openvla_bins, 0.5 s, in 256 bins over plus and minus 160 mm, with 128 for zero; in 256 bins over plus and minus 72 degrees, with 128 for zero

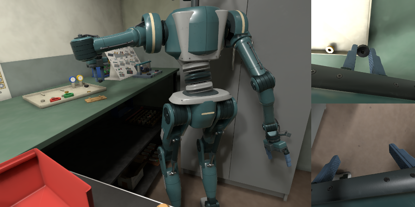R 697 322 1027, 31 95 10, 22 3 -98, 110. L -322 -140 1049, 5 94 34, 78 -25 58, 26. Base. Camera 1181, -5 -94 -34

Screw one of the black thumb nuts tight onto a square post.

128 128 128 128 128 128 255 173 76 188 127 101 118 42 128 128 128
